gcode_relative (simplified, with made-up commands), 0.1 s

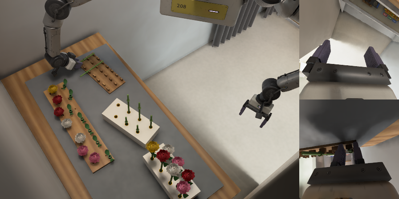R 70 -590 861, -54 35 -76, -54 -84 0, 24. L 253 338 956, 31 -14 -94, -42 -91 0, 94. Base. Camera 1001 1 2131, -53 -10 -84, -22 98 2

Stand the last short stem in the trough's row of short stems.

T1 G91 G1 X0.6 Y0.3 Z0.6 A0.1 B0.1 C0.0 S18.2
